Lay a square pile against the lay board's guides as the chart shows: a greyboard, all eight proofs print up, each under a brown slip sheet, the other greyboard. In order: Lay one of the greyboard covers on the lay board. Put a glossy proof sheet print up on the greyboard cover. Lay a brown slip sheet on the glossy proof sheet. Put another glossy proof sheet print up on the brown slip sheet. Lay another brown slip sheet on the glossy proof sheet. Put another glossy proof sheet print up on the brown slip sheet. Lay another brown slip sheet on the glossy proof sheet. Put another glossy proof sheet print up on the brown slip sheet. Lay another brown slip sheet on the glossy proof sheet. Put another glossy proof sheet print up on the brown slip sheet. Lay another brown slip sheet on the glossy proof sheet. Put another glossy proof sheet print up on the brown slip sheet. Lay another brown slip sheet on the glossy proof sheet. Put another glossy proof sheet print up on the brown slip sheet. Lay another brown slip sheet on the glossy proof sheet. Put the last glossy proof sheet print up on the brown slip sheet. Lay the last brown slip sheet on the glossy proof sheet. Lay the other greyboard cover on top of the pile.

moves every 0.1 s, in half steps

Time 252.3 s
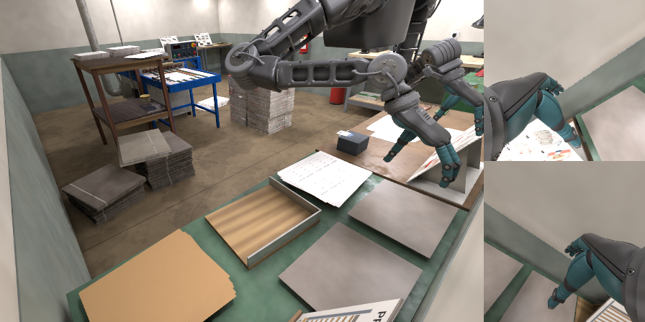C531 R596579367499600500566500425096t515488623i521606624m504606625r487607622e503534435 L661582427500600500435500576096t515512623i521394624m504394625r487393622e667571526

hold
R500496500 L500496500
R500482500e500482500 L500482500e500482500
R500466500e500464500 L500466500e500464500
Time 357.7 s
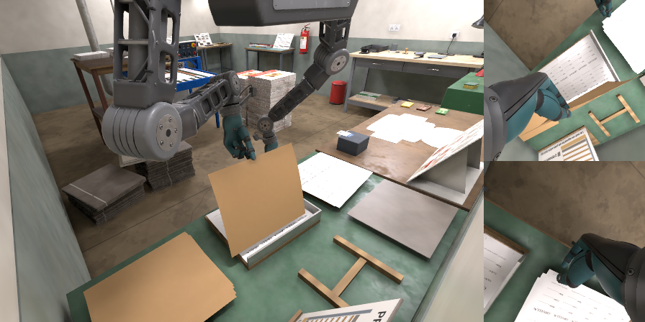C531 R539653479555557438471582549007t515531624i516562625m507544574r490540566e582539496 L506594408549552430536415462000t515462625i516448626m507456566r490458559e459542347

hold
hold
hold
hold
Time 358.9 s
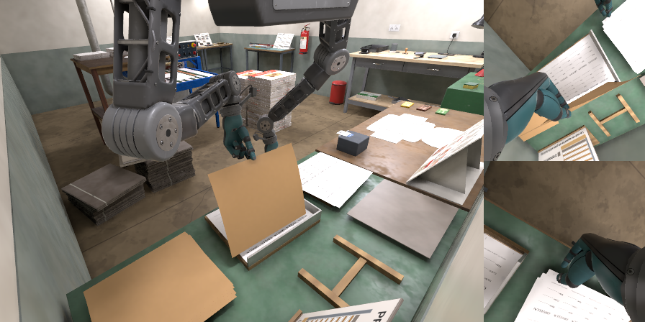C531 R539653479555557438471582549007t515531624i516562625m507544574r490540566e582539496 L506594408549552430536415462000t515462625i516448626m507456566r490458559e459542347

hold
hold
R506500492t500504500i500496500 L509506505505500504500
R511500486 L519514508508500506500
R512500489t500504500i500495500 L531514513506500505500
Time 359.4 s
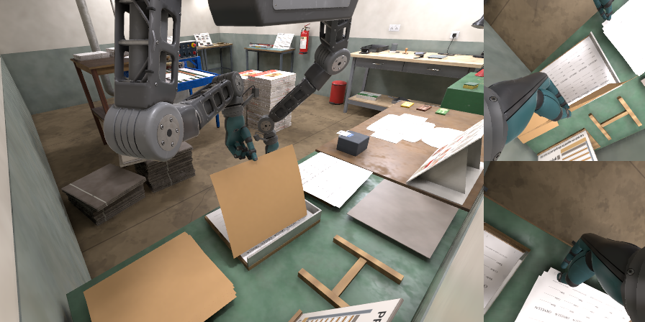C531 R540653478555557438471582549002t515534624i516559625m507544574r490540566e583539496 L507595408548555432538417460000t515462625i516448626m507456566r490458559e460542347

R504500495t500504500i501495500 L534512518
Rt500504500i501495500 L525514520
Rt500504500i501495500 L509520523
Rt500504500i500495500 L484534536
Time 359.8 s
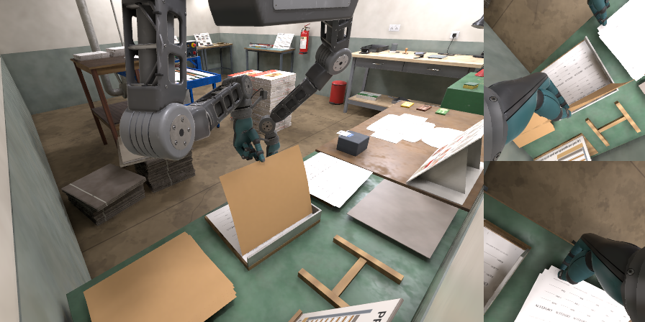C531 R540653477555557438471582549000t515538624i517554626m507544574r490540566e584539496 L512599413547557432539418459000t515462625i516448626m507456566r490458559e463544352

Rt500504500i501495499 L461548551501500498500
R499496502t500505500i501494499 L448558560
R499492502t500507499i501494498 L449564562
R500484503t500507499 L454572558
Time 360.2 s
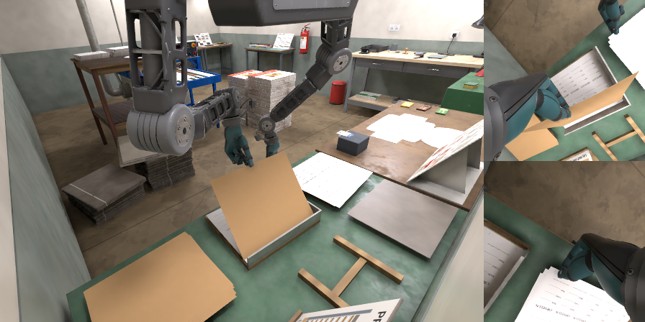C531 R540652477555557438471582549000t515539626i517552626m507544574r490540566e584538496 L503611424547556432539418459000t515462625i516448626m507456566r490458559e461547362

R500474500t500506498 L461580553
R503464497t501512496i501492497m500500497r500500498 L469586544
R504458495i501492497r500500497 L474592535e498504556
R505458497t501513497m500500497r500500497 L480592528e501504552
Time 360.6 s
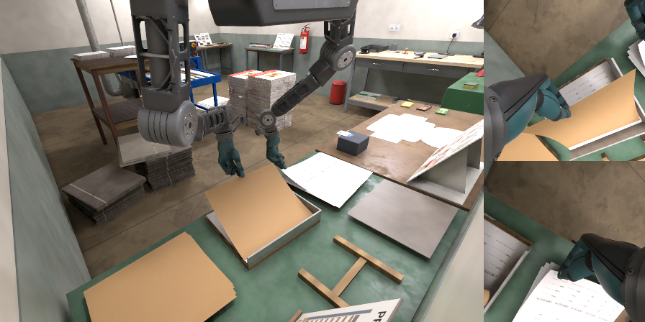C531 R541645477554557438471582550000t515538626i517549625m507544572r490540564e589535499 L495630434547556432538417459000t515462625i516448626m507456566r490458559e461549375

R503462497m500500497r500500497 L486586520502498501500e509502549
R497476503m500500497r500500497 L497574510
R492488509m500500497 L500560503
R487496513m500500497r500501498 L502544501
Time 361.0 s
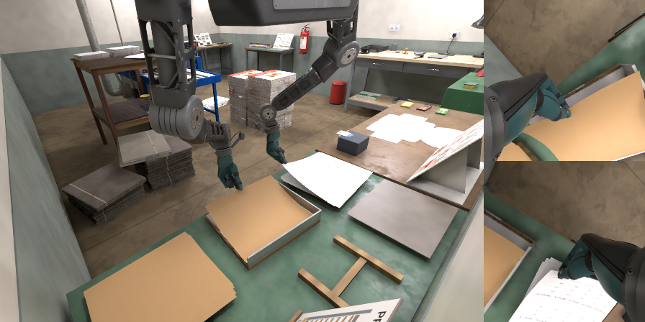C531 R540639478554557438471582550000t514538626i517550625m507544568r490540561e591533501 L494646437548556432539417459000t515462625i516448626m507456566r490458559e463549385

R488498511 L504532498
Rr500501499 L503518500
R499500502
hold
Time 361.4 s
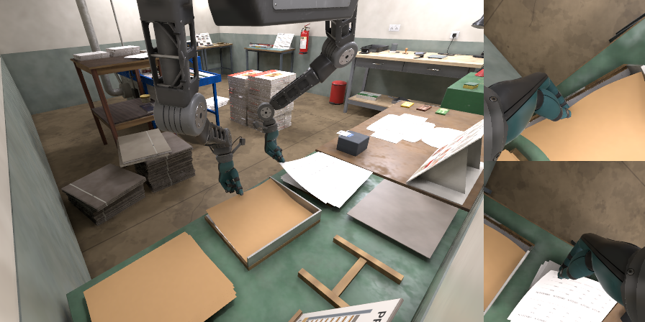C531 R539639479554557438471582549000t514538626i517550625m507544566r490542559e590534501 L494650437547557432539418459000t515462625i516448626m507456566r490458559e465549387

hold
R499514502 L501498498
R497530503t501508498i501497499m500500502r500500501 L501494498t501494498i501504499m500500502r500500501
R498550506t501500498i499505500m500500505r500499504 L500494500t501500499i500497500m500500505r500501505
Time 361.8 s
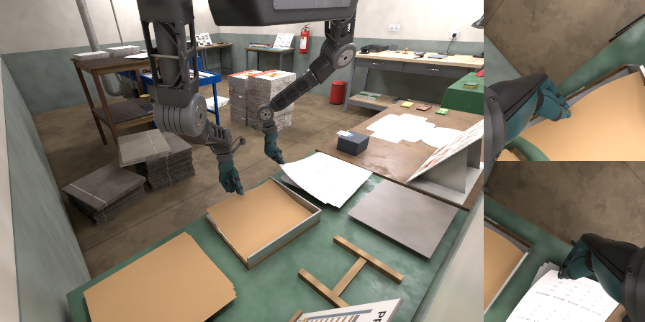C531 R538642480555556438471582549000t514538626i517550625m507544567r490542560e588535500 L494650436547557433539418459000t515462625i516448626m507456567r490458559e464549387

R501564511t501495498i498514501m500500507r500499506 L497498503t500504499i499492500m500500506r500502507
R523552529t500494498i498512500m500500506r500499505 L495498509t500505499i498489500m500500506r500501505
R547528547t500494499i499509499e507492511 L491498514i499493499
R571512561t500497500i500503499e529480521 L489500522
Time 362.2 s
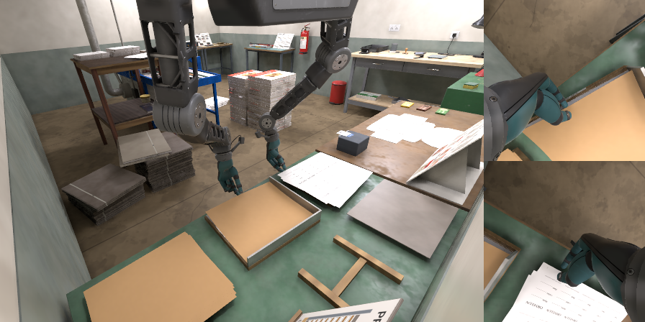C531 R543653485555556438471582549005t515533624i515561625m507544574r490540566e584537498 L493649438547557433539418459004t515466624i515439626m507456574r490460566e464549388

R578504562502502501500e539476522 L484500526i500501499
R575500554i500499500 L482500524i500501500
R566500546500504500500 L485500521
R548500529 L487500515
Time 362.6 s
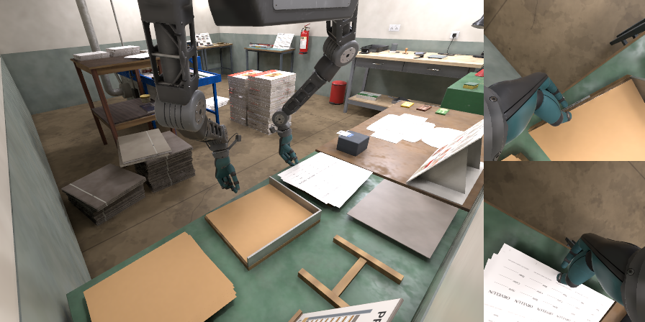C531 R559653497553557437472582550006t515532624i516561625m507544574r490540566e592532502 L490649443547557432539418459004t515467624i516440625m507456575r490460566e463548393

R533500517500502500500 L492500509
R515500507 L497500503
R506500505 L499500502
hold
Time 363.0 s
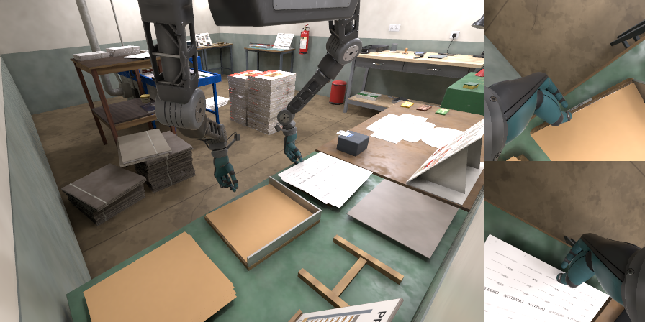C531 R563653500553557437472582550006t515532624i516561625m507544574r490540566e594531503 L489649444547557433539418459004t515467624i516440625m507456575r490460566e463548394

hold
hold
R504500495500502500500t500505500i500496500 L484500497t500502500i500498500
R509500492 L467500493501498498500
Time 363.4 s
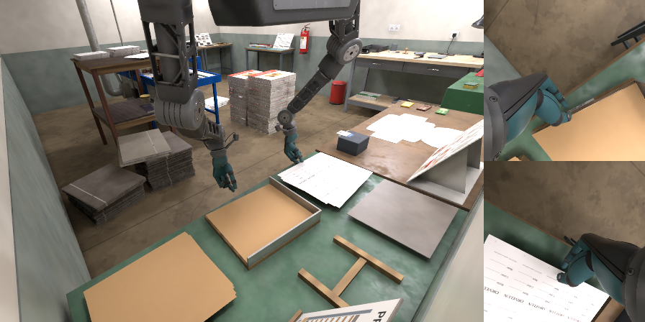C531 R564653499552557436473582550002t515534624i516559625m507544574r490540566e595531503 L486649444547557433539418459005t515468624i516439625m507456575r490460566e463548394

R508500494500502500500t500505500i501496500 L443500484501496498500
Rt500504500i501496500 L425500475500494500500
Rt500504500i501496500 L411500457500494500500
Rt500504500i500496500 L412502440500494500500
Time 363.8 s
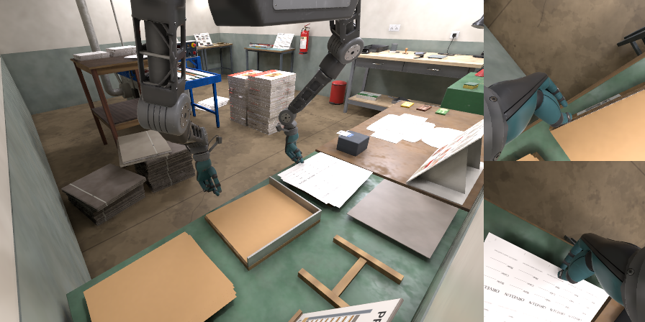C531 R564653499552557436473582551000t515538625i517555626m507544574r490540566e596530502 L470649437550557435541418460007t515469624i516438625m507456575r490460566e455548387

Rt500505500i500495500 L420506421500494500500
R500498500t500507499i501494499 L430508412500494500500e459490424
R501488498t500508499i501493498 L442510403498496499500e464486424
R501474498t500505499i501495499 L448512400498496499500e472482427
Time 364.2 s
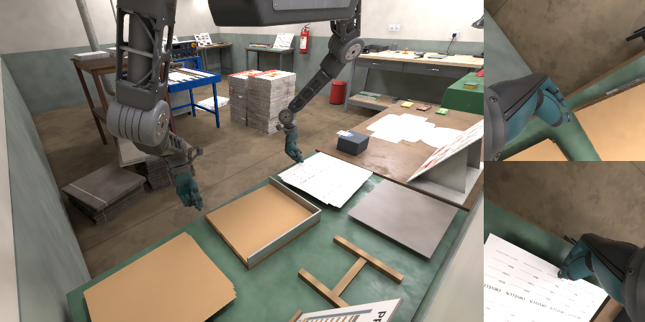C531 R564651499552557436473582551000t515539626i516554626m507544574r490540566e596530503 L456651417553556437542418462007t515469624i516438625m507456575r490460566e447546371

R505454497t500509497i501492498m500500498r500500499 L451512400500496500500
R505438494i501491497m500500497r500500497 L449512401
R509420489t500509497i501491497m500500497 L452512414
R514406486498500499500m500500497r500500497 L456508428
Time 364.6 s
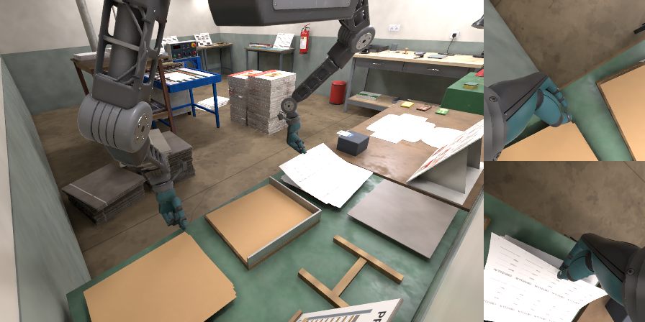C531 R566636497552557436473582551000t515538626i517552626m507544571r490540563e605521506 L446653397554557437543418462007t515469624i516438625m507456575r490460566e443541358

R522402477497500497500t500512497i501492498m500500497r500500497 L468504448
R528404466494500495500m500500497 L478504467
R533408460492500494500m500500497r500501498 L490502484
R536410457492500494500 L495500493
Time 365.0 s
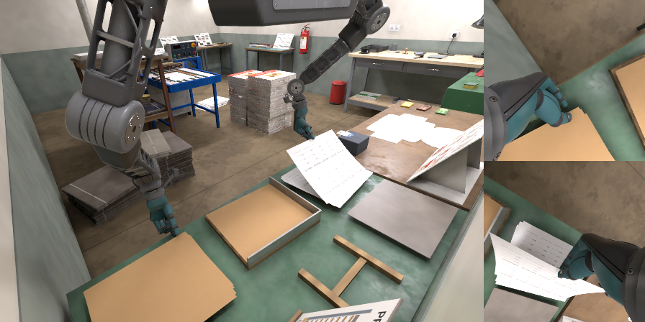C531 R572616490554554435475584549000t515540626i516554626m507544567r490541560e616507510 L442654391554556437543418462007t515469624i516438625m507456575r490460566e441539353

R538414448492500494500r500501499
R539418444493502496500m500500499
R538420441493502496500
R532422439494500495500
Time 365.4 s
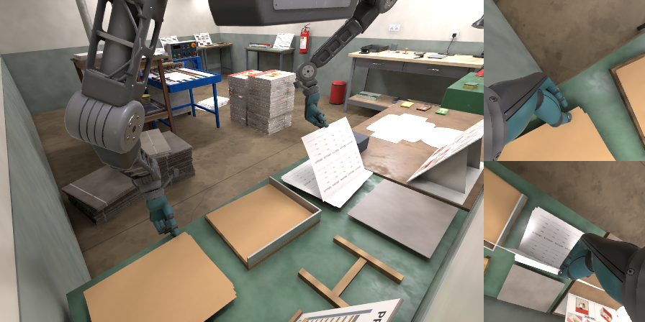C531 R580598477555549432478586545000t515540626i516554626m507544566r490541559e623491512 L442654391554556437543418462007t515469624i516438625m507456575r490460566e441539353

R509428435
R487436435
R461450431498502499500
R442464426
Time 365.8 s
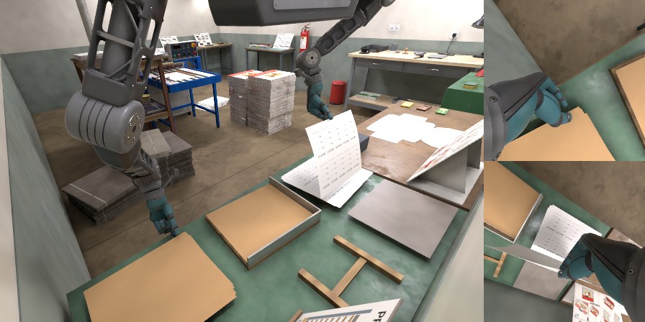C531 R576585463555548432479587545000t515540626i516554626m507544566r490541559e625486512 L442654391554556437543418462007t515469624i516438625m507456575r490460566e441539353

R427478425
R422490428500502500500e467602480 L500500500
R419498431
R418500433
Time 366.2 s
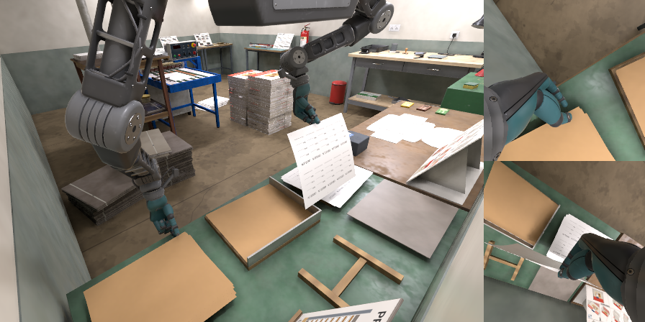C531 R559583447554549431479587545000t515540626i516554626m507544566r490541559e618507508 L442654391554556437543418462007t515469624i516438625m507456575r490460566e441539353

R418500433
R418500433499500502500
R417502434500502503500
R414502434
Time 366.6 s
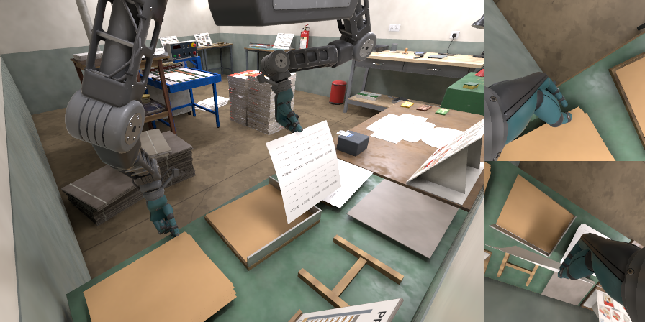C531 R541583432553549431479587545000t515540626i516554626m507544566r490541559e604528498 L442654391554556437543418462007t515469624i516438625m507456575r490460566e441539353

R413502436502500501500
R413502439503500503500
R412502440503500503500
R411502445e404540452
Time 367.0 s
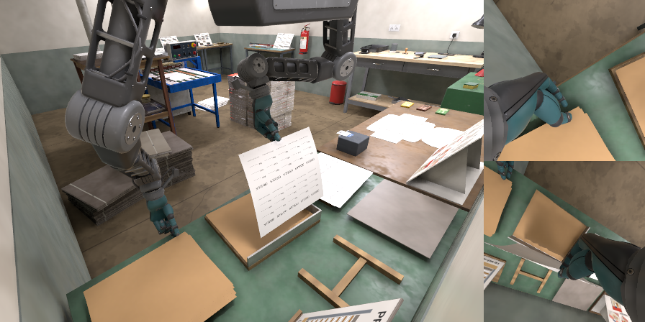C531 R522584419553551432478586547000t515540626i516554626m507544566r490541559e585543486 L442654391554556437543418462007t515469624i516438625m507456575r490460566e441539353

R416502451502500501500e412530459
R427502460503502503500e424520463
R447502470
R466502482t501510497
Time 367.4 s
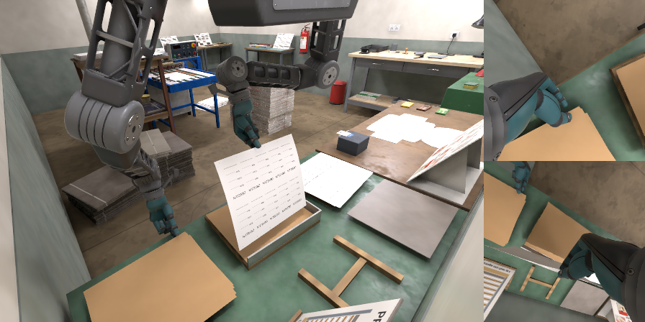C531 R508585411552552432478585548000t515540626i516554626m507544566r490541559e568547477 L441654390554556437543418462007t515469624i516438625m507456575r490460566e441539353

R484502492
hold
R500500500
hold
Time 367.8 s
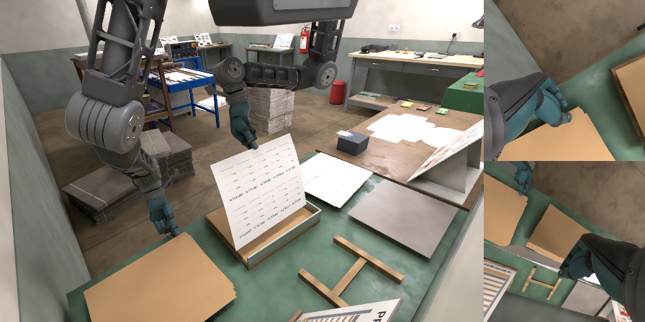C531 R506585410551552432477585548000t515540626i516554626m507544566r490541559e566548476 L442654391554556437543418462007t515469624i516438625m507456575r490460566e441539353

hold
hold
hold
hold
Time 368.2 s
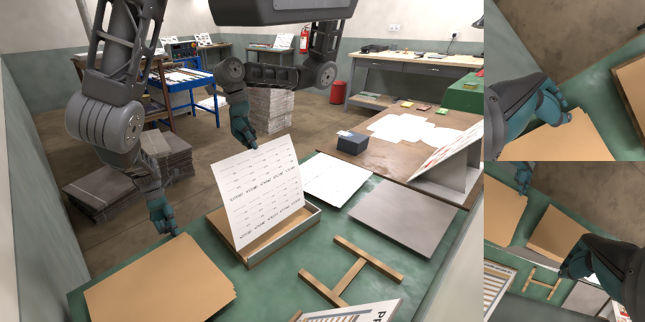C531 R506585410551552432477585548000t515540626i516554626m507544566r490541559e566548476 L442654391554556437543418462007t515469624i516438625m507456575r490460566e441539353

hold
hold
hold
hold
